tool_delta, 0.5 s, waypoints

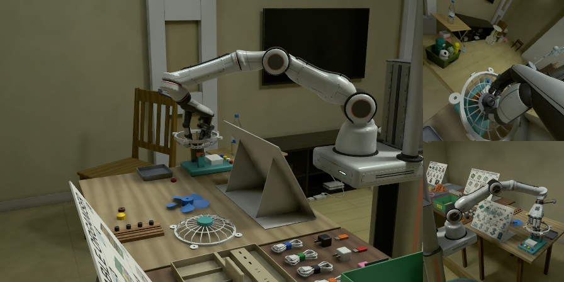R -68 483 1858, 0 100 2, 78 -1 62, 41, tips 22 33 177, 33 95 178, 9 95 178, -14 61 79, -31 60 72. Base. Camera 631, 0 26 97, 100 1 0

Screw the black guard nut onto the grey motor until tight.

R499500500500499531485t499514497i499494498m500488495r500500500l501499500 B500500500
